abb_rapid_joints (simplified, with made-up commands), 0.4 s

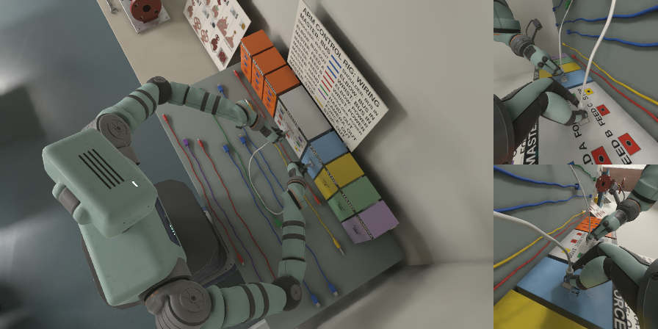R joints 50 30 -65 81 38 -25 -29, 566 -8 913, 78 4 -62, -4 100 1, 2, tips 14 29 105, 14 49 106, 5 38 52. L joints 39 45 -54 88 66 -22 -62, 564 146 912, 78 -1 -62, 1 100 0, 2, tips 14 -29 104, 14 -49 105, 5 -38 53. Torso joints 345. Base. Camera 195 -235 2058, 16 28 -95, 88 -48 1
T_ROB_R: MoveAbsJ [49.8,30.1,-64.5,80.9,37.9,-25.1,-29.3], v10, fine, tool0;
T_ROB_R: g_MoveTo 1.9;
T_ROB_R: Set_thumb [14.1,28.8,104.5];
T_ROB_R: Set_index [13.8,48.9,105.6];
T_ROB_R: Set_middle [5.5,37.6,52.4];
T_ROB_L: MoveAbsJ [38.8,45.5,-53.8,87.7,65.7,-21.9,-61.8], v10, fine, tool0;
T_ROB_L: g_MoveTo 2.1;
T_ROB_L: Set_thumb [14.0,-28.8,104.3];
T_ROB_L: Set_index [13.5,-49.1,105.4];
T_ROB_L: Set_middle [5.5,-37.9,53.0];
Set_torso [344.9];
Set_base [0.0,0.0,0.0];

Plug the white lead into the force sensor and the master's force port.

T_ROB_R: MoveAbsJ [52.2,30.0,-66.9,78.3,39.9,-23.1,-30.9], v30, fine, tool0;
T_ROB_R: g_MoveTo 0.0;
T_ROB_R: Set_thumb [15.1,52.1,94.5];
T_ROB_R: Set_index [17.8,25.9,94.6];
T_ROB_R: Set_middle [5.5,37.6,53.1];
T_ROB_L: MoveAbsJ [41.6,45.5,-56.4,85.2,69.4,-21.3,-64.6], v30, fine, tool0;
T_ROB_L: g_MoveTo 0.0;
T_ROB_L: Set_thumb [15.5,-50.5,95.3];
T_ROB_L: Set_index [17.5,-27.1,95.3];
T_ROB_L: Set_middle [5.4,-37.9,52.9];
Set_base [0.1,-0.1,0.0];
